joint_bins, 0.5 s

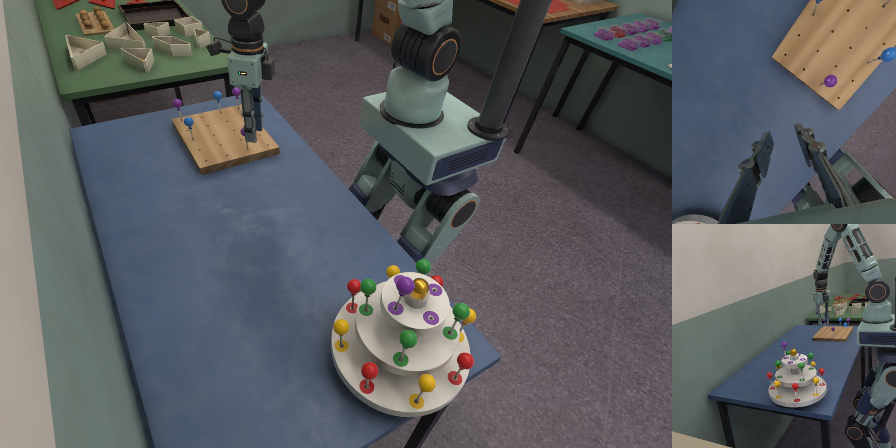R joints -9 19 -40 128 20 39 -9, 356 -167 175, 1 0 -100, -61 -79 0, 40. Torso joints 382. Base. Camera 648 637 701, -40 -59 -70, -86 51 7

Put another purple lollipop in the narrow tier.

200 162 145 100 153 128 59 75 128 128 128 128
